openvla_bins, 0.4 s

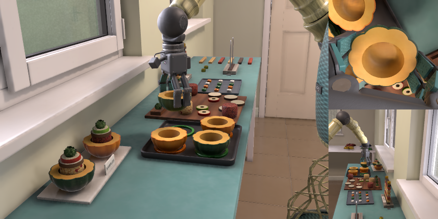R 31 -30 1061, 3 95 32, -38 -29 88, 98. Camera 431, -4 -95 -32

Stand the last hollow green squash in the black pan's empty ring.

133 147 135 127 110 122 221
